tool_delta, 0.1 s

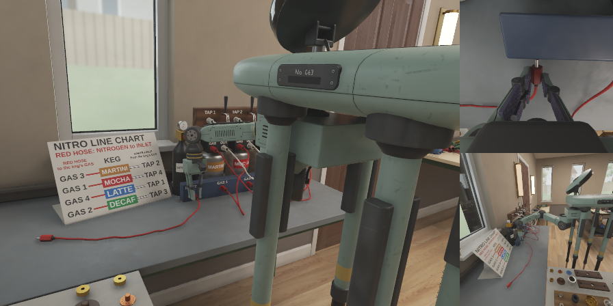R -117 479 1137, 5 99 -10, 86 0 52, 19. Base. Camera 1271, 1 25 97, 100 -5 0

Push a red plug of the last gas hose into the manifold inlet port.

R505501498500499500481
